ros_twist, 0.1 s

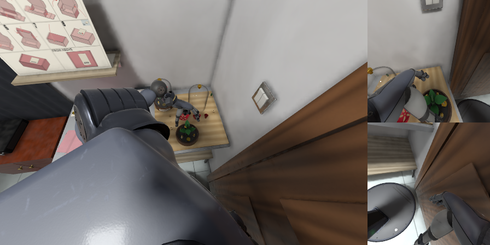R 153 -164 807, -43 0 -90, 89 15 -43, 96, tips 15 -12 123, 21 106 124, 4 106 125, -13 107 122, -28 104 102. L 312 290 978, -19 -43 -88, -94 34 4, 96, tips 15 12 123, 24 -105 124, 6 -106 126, -10 -40 66, -21 -40 59. Base. Head 51 60. Camera 92 52 1537, 31 38 -87, 77 -63 0

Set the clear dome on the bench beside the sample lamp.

right_twist: {linear: {x: 0.000, y: 0.000, z: 0.000}, angular: {x: 0.00, y: 0.00, z: 0.00}}
right_gripper: {position: 0.096}
right_thumb: {thumb_x: 0.000, thumb_y: 0.000, thumb_z: 0.000}
right_index: {index_x: 0.000, index_y: 0.000, index_z: 0.000}
right_middle: {middle_x: 0.000, middle_y: 0.000, middle_z: 0.000}
right_ring: {ring_x: 0.000, ring_y: 0.000, ring_z: 0.000}
right_little: {little_x: 0.000, little_y: 0.000, little_z: 0.000}
left_twist: {linear: {x: 0.043, y: 0.022, z: 0.058}, angular: {x: 0.20, y: -0.03, z: 0.16}}
left_gripper: {position: 0.088}
left_thumb: {thumb_x: -0.001, thumb_y: -0.141, thumb_z: 0.021}
left_index: {index_x: 0.006, index_y: 0.128, index_z: 0.018}
left_middle: {middle_x: 0.000, middle_y: 0.073, middle_z: 0.001}
left_ring: {ring_x: 0.000, ring_y: 0.000, ring_z: 0.000}
left_little: {little_x: 0.000, little_y: 0.000, little_z: 0.000}
cmd_vel: {linear: {x: 0.000, y: 0.000}, angular: {z: 0.00}}
head: {pan: 0.00, tilt: 0.00}
